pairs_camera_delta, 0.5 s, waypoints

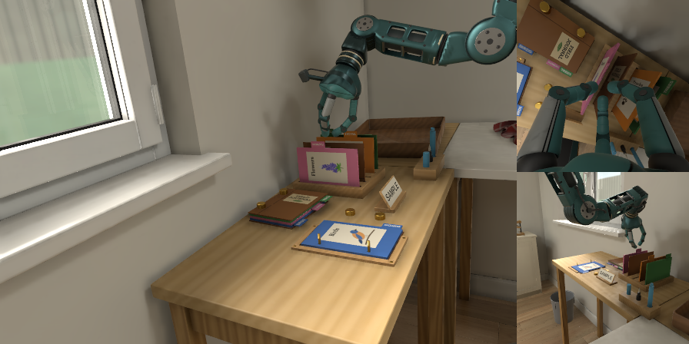R 177 -107 997, -17 88 45, 55 -30 78, 18, tips 0 -18 152, 15 9 153, -14 8 152. Base. Camera 374, -12 -95 -28

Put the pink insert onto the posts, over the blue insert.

position x=+8 y=+54 z=+15 rotation rx=+0.2 ry=-0.1 rz=-0.1 grip=-1 thumb thumb_x=+0 thumb_y=+0 thumb_z=+0 index index_x=+0 index_y=+0 index_z=+0 middle middle_x=+0 middle_y=+1 middle_z=+0
